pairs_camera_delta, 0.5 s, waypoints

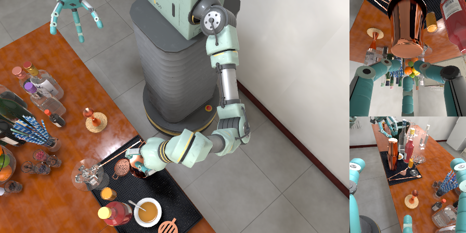R -320 -283 848, 21 98 4, -94 19 28, 142, tips 0 -82 147, 71 41 147, -71 41 147. L -119 128 799, -64 22 74, 29 96 -3, 26, tips 0 20 147, 19 -11 147, -18 -10 147. Camera 1110, 0 -37 -93

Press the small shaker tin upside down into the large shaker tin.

R: position x=+0 y=+0 z=+0 rotation rx=-0.1 ry=+0.0 rz=+0.0 | L: position x=-1 y=+1 z=+0 grip=-18 thumb thumb_x=+0 thumb_y=-10 thumb_z=+0 index index_x=-8 index_y=+5 index_z=+0 middle middle_x=+8 middle_y=+5 middle_z=+0
